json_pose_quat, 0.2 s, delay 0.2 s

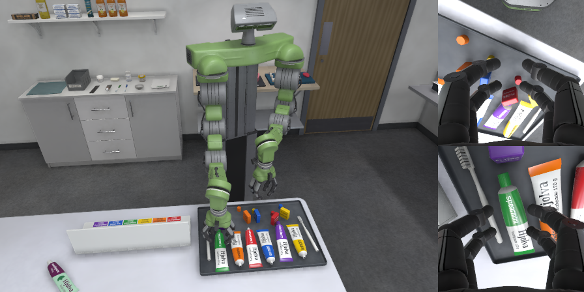R 510 -371 60, -6 2 -100, 55 84 -2, 45, tips 18 -31 146, 18 31 146, -18 31 146, -18 -31 147. L 400 -110 96, 0 0 -100, -5 100 0, 29, tips 19 22 146, 18 -22 146, -18 -22 146, -18 21 146. Base. Camera 1247 -691 1005, -77 34 -55, 41 91 -1
{"right": {"position": [0.510, -0.371, 0.060], "rotation": [0.034, -0.285, -0.958, 0.000], "gripper": 0.045, "thumb": [0.018, -0.031, 0.146], "index": [0.018, 0.031, 0.146], "middle": [-0.018, 0.031, 0.146], "ring": [-0.018, -0.031, 0.147]}, "left": {"position": [0.400, -0.110, 0.096], "rotation": [0.002, -0.024, 1.000, 0.002], "gripper": 0.029, "thumb": [0.019, 0.022, 0.146], "index": [0.018, -0.022, 0.146], "middle": [-0.018, -0.022, 0.146], "ring": [-0.018, 0.021, 0.146]}, "base": [0.000, 0.000, 0.000]}

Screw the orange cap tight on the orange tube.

{"right": {"position": [0.519, -0.377, 0.099], "rotation": [0.014, -0.669, -0.743, 0.002], "gripper": 0.046, "thumb": [0.018, -0.030, 0.146], "index": [0.018, 0.030, 0.146], "middle": [-0.018, 0.032, 0.146], "ring": [-0.018, -0.032, 0.147]}, "left": {"gripper": 0.028}}
